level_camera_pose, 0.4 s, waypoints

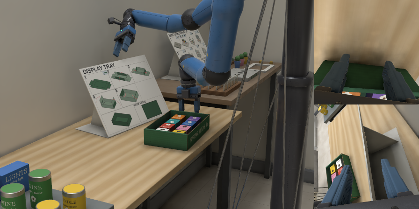R -165 353 2111, -18 61 -77, -69 47 54, 50. L 139 605 1964, 5 99 -9, 91 -8 -40, 58. Base. Camera 653, 0 27 96, 100 0 0
R459588778482561423431547554050 L535651741505599491591492460058 B500500500

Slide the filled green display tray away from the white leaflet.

L529653729505600492591492460058
